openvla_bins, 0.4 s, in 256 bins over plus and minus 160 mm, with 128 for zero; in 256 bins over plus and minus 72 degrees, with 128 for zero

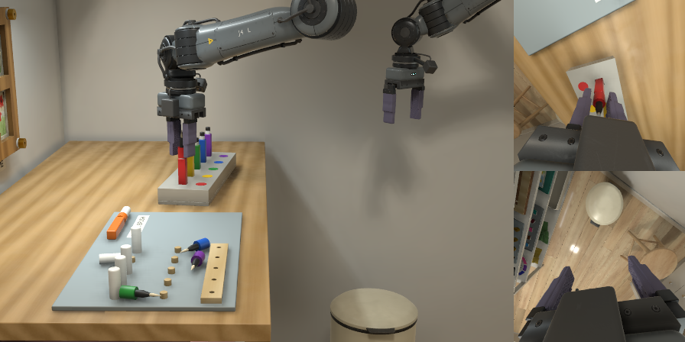R 366 -138 1752, -1 97 25, 77 -15 62, 94. L -160 -45 1497, 0 97 24, -83 -14 55, 29. Base. Camera 437, 0 -97 -25

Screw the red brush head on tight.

128 128 128 128 128 128 255 128 128 128 128 49 108 34 128 128 128
